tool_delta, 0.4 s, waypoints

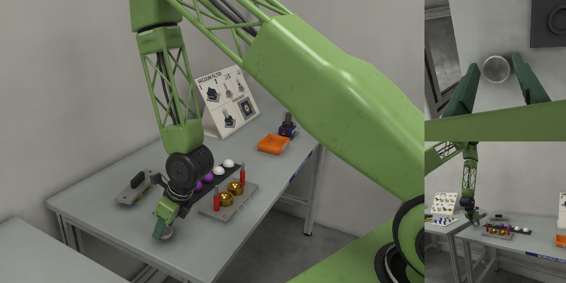R -139 587 714, -36 92 15, 40 0 92, 53. Camera 611, 0 41 91, 100 0 0

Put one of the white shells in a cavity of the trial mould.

R500500500500500500488
